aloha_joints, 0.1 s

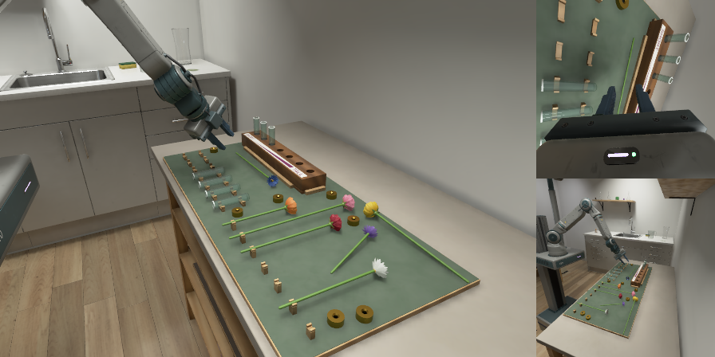R joints -40 44 -22 109 -50 -18 -37, 628 258 932, 56 29 -78, 66 41 63, 36. Torso joints 588. Base. Camera 440 -679 1273, 28 85 -44, 95 -33 -2
[-0.707, 0.775, -0.382, 1.907, -0.880, -0.315, -0.645, 0.32, 0.588, 0.000, 0.000, 0.000]

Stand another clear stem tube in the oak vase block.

[-0.853, 0.781, -0.522, 1.969, -0.938, -0.316, -0.856, 0.32, 0.588, 0.000, 0.000, 0.000]
